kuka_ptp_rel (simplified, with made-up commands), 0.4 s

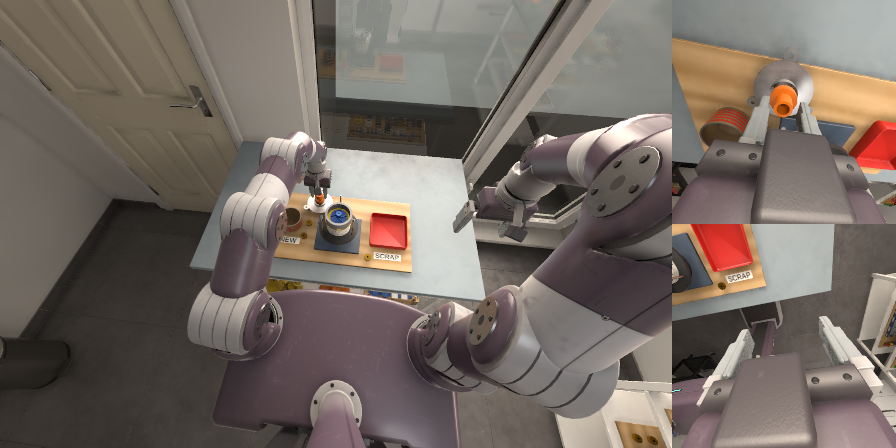R joints 21 -5 22 116 0 47 -21, 332 -295 363, 0 0 -100, 0 -100 0, 94. L joints -5 70 14 53 0 43 5, 585 144 87, 1 0 -100, 0 -100 0, 40. Torso joints 843. Base. Head 7 60. Camera 10 8 882, 49 6 -87, 12 -99 0

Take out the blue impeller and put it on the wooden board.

L: PTP_REL {A1 -1.92, A2 -18.34, A3 2.39, A4 13.19, A5 -0.10, A6 2.72, A7 1.99}
L: GRIP(31.6)
